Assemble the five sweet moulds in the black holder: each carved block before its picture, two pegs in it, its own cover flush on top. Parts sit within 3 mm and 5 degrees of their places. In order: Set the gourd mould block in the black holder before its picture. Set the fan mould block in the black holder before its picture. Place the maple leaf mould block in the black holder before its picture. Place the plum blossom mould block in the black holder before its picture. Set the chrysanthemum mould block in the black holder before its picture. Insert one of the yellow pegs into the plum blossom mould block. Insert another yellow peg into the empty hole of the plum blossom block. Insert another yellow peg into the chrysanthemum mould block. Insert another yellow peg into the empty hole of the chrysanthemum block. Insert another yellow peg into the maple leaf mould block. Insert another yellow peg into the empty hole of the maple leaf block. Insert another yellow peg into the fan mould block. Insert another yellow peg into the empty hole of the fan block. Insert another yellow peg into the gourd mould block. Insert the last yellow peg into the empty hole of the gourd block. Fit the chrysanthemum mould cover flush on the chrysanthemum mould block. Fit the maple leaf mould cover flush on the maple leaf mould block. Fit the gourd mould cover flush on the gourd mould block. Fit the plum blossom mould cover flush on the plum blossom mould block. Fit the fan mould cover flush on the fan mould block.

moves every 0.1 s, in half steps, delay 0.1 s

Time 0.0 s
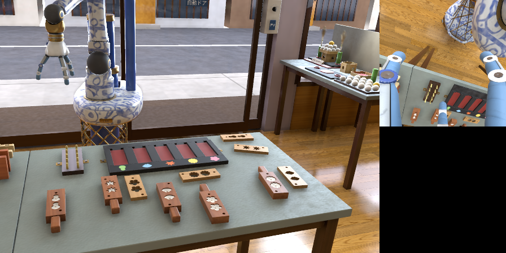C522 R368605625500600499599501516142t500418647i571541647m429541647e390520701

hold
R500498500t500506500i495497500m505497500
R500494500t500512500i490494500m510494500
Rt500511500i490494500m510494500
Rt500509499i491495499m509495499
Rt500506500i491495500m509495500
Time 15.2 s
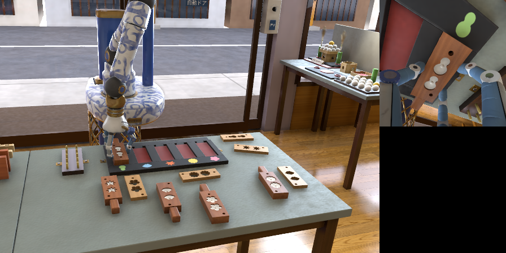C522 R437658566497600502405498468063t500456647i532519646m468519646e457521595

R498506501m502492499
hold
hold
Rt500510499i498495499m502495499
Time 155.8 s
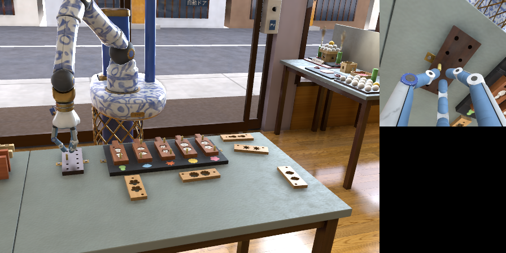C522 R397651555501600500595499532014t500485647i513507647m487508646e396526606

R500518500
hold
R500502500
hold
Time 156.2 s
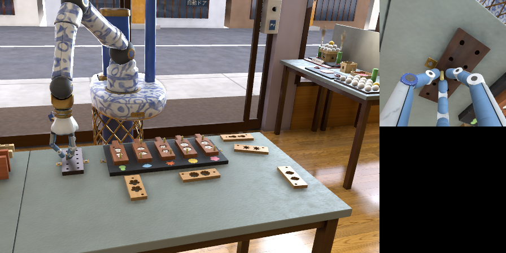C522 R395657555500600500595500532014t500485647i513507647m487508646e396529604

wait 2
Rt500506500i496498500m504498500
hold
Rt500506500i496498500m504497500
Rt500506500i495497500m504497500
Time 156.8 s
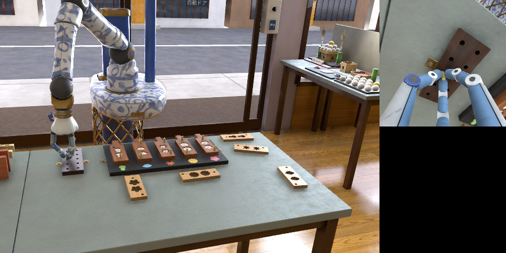C522 R395657555500600500595500532007t500490647i511506647m490506647e396529604

Rt500503498i496498498m503498498
Rt500509494i489494493m510494493
Rt500514491i483490488m517490488
Rt500515491i482489487m518489487
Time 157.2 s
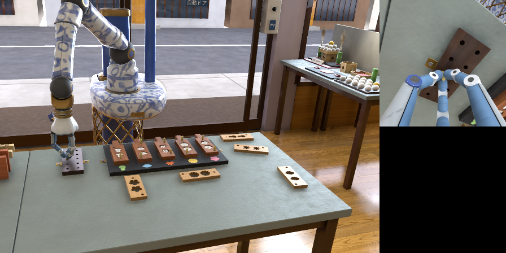C522 R395657555500600500595500532003t500492646i509505646m491505646e396529604

R500494500t500514492m518490488
R500484500i483490488
R506464503
R514444509
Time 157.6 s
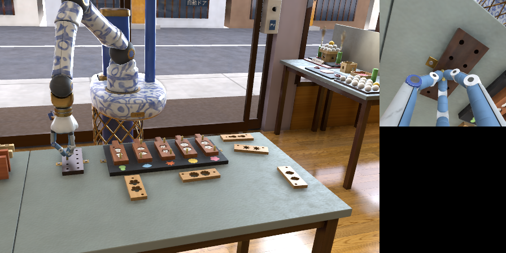C522 R395655555500600500595500532002t500492646i509505646m491505646e396528605

R532440519
R559450535
R580468546
R588484553
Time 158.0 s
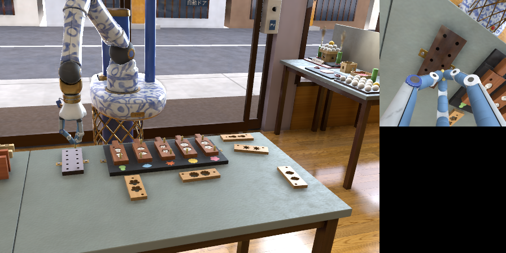C522 R404644560500600499595500532002t500492646i509505646m491505646e401519612

R590496552
R590502552
R586508552
R579516547
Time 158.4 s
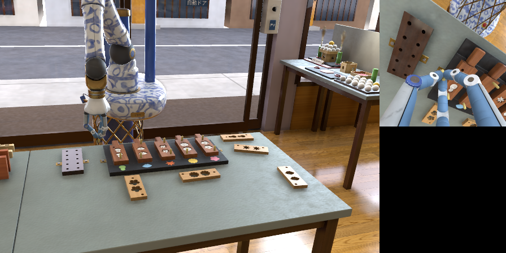C522 R423643571500600500595500532002t500492646i508505646m491505646e412513616

R556520534
R532522517
R510520506i482491488m518491488
R501512502500500500500
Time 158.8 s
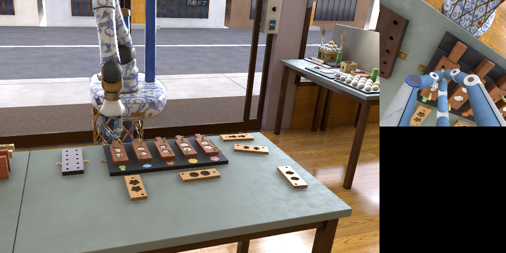C522 R434647578500600500595500532002t500492646i508505646m491505646e419513615

R500504500
hold
hold
hold
R498506496506500495500
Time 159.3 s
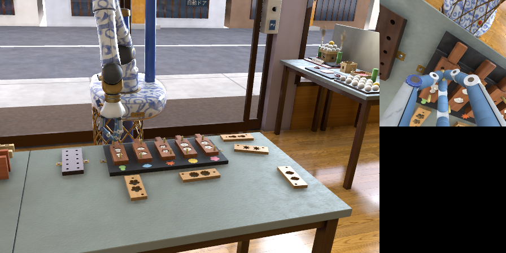C522 R434649578500600500595500532002t500493646i508505646m491505646e420513613

R497512495512500489500
R496512497
R500508500504498498500
R503508501
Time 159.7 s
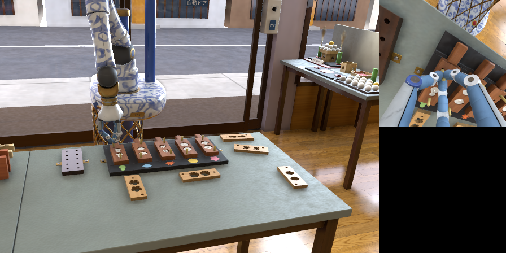C522 R433651577505600506594494532002t500493646i508505646m491505646e414516610

R500510500500500500500
R497510499
R498514501t500513493i482491488m518492489
hold
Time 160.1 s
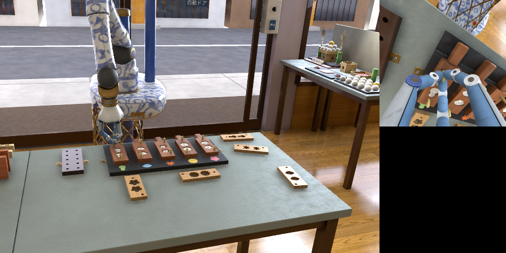C522 R433651577504600506594494533002t500493646i508505646m492505645e415517609

hold
hold
R501500502
R501492502
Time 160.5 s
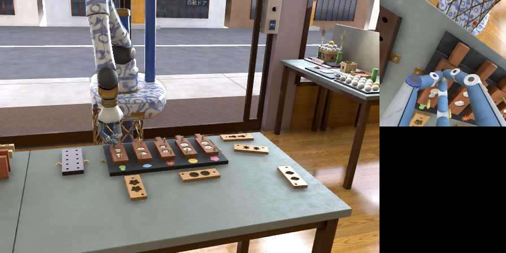C522 R433652577504600505594494533002t500493646i509504645m492505645e414517609

R501486502
R500480500
R500486500i481492488m519492488
hold
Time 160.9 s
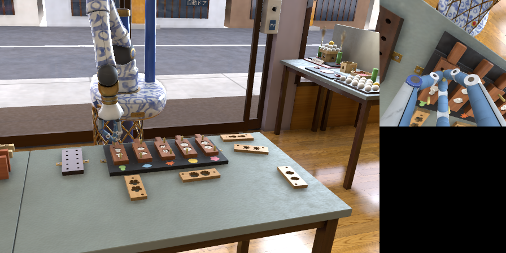C522 R433649577504600505594494533002t500493646i509504646m492505645e414516611

hold
R500506500496500509500
R500512500492502515500
R502512499492500511500
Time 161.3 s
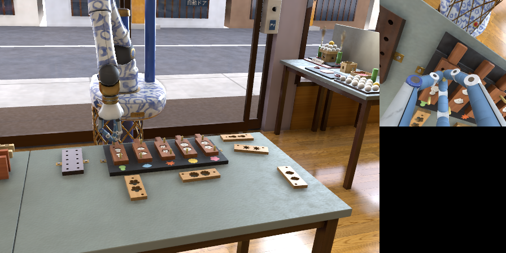C522 R433650577501600504594498533002t500493646i509505646m492505645e416515611

R500508500496500505500
R498508501t500512493i480493488
R500508500
R502510499
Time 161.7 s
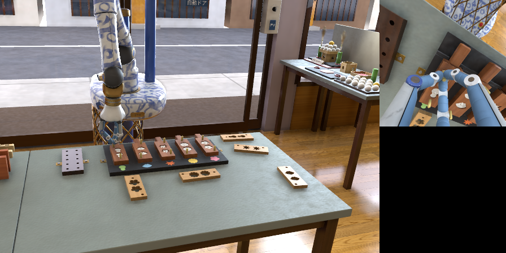C522 R433652577497600501595502532002t500493646i509505646m492505645e421515610

R500510500
R500508500
hold
hold
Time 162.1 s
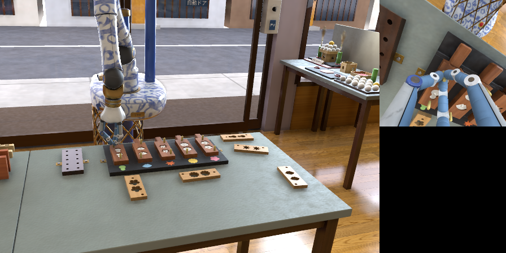C522 R433653577497600501595502532002t500494645i509505646m492506645e422516609

Rt500506497i489496495m510496495
R500500500t500499500i499500500m501500500
Ri501500500m499500500
Rt500499500i501501500m499501500
Rt500498499i501501499m499501499
Ri501501499m499501499
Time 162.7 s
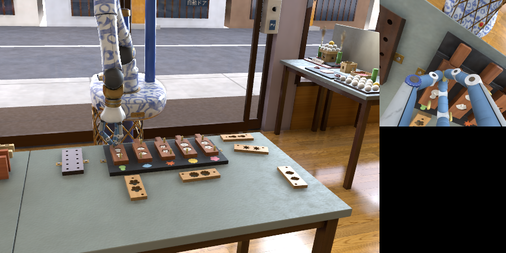C522 R433653577497600501595502532006t500492646i511506647m490506646e422516609

R500490500498500496500t500498500m499501500
R500480500497500495500i501501500m499501500
R499476503m500500501
R502478504t500499500m501499500
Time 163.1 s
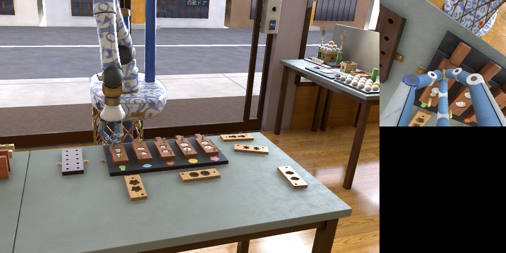C522 R433651577499600500595501532009t500490645i512507646m489507646e420515611

R502486504t500498500m500499500
Rt500497501
Rm499500501
Rt500498501
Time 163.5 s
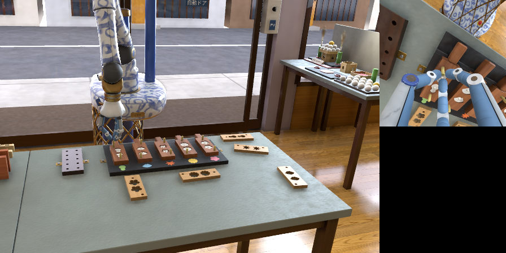C522 R433648578499600500595501532010t500487646i512507646m489506646e419513614

Rt500502501i499499501m501499501
R500498500t500505500i497498501m504497500
Rm505497500
Rt500506500i495497500m505497500
Rt500505500i495497500m505497500
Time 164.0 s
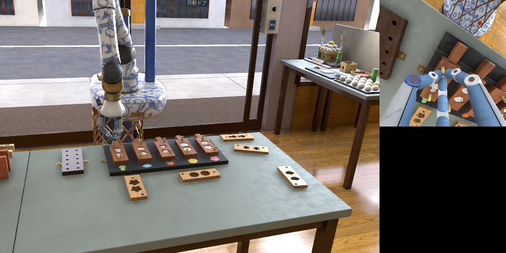C522 R433648578500600500595501532004t500491647i510506647m492505647e419513614

R500502500i495497500
R500504500t500503498i496498498m505497497
R500510500t500506497i494496496m507496496
R500518500i494496496m507496496
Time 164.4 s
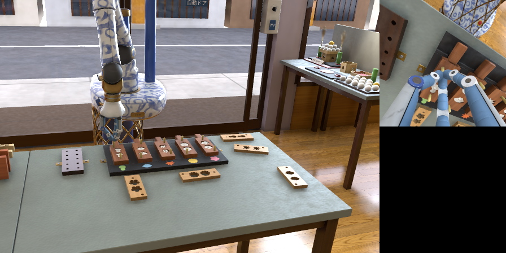C522 R433648578500600500595501532000t500493647i507504648m494504648e419513614

R500524500
R500526500t500508496i492495495m509494495
R499528498
R499530498i492496496
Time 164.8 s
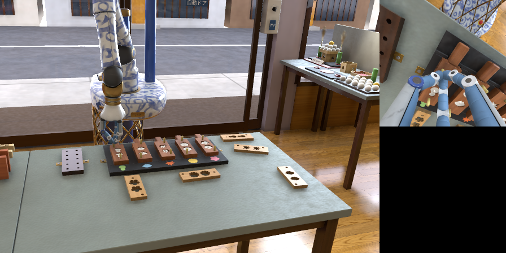C522 R434652578500600500595500532000t500494647i506503646m495504647e420515611

R498528501
R498526501502500499500
hold
hold
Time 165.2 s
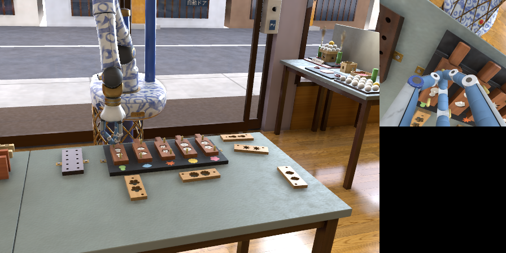C522 R434652577500600499595500532000t500494647i507502646m496503646e420516610

R499514503t500506498i493497498m506496498
R499502503t500502499i498499499m502499499
R498494501t500499500i501500500m500500499
R498488501i502501499m499501499
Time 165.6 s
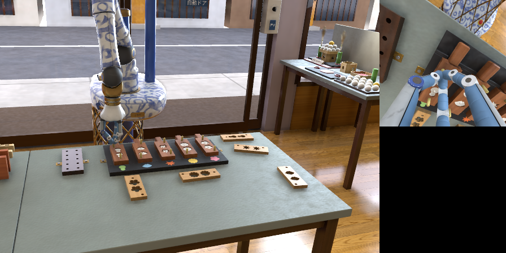C522 R434651577500600500595500532000t500493647i507503646m495503646e420515611

R500472500t500496500i503502500m497502500
R501462502t500492499i508505500m492504500
R501468502t500487499i512508500m487506500
R500480500t500483500i515510501m484508501
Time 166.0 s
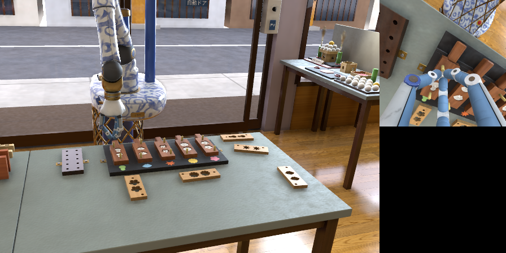C522 R434646578500600500595500532009t500487647i512505646m491506646e419512615

R499490498t500482500i516511501m483510501
R500494500t500482500i517510501m483510501
R500498500t500482500i517510500m483510500
Rt500482500i517510500m483510500
